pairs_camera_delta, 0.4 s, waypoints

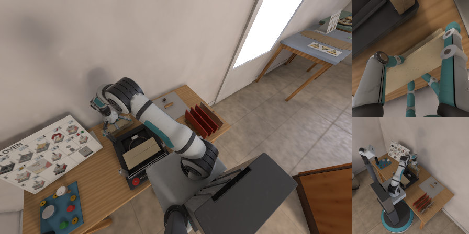R -459 59 904, -1 56 83, -62 -65 44, 57, tips 0 -36 146, 104 -34 137, 20 30 146, -20 30 146, -102 -34 138. Base. Camera 844, 0 -56 -83

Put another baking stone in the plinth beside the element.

position x=+13 y=-49 z=-90 rotation rx=+0.1 ry=+0.3 rz=+0.0 grip=-15 thumb thumb_x=+0 thumb_y=+32 thumb_z=-17 index index_x=-4 index_y=+1 index_z=+3 middle middle_x=-14 middle_y=-27 middle_z=-14 ring ring_x=+13 ring_y=-27 ring_z=-14 little little_x=+5 little_y=+2 little_z=+3 | base forward=+0 left=-1 turn_left=+0.0
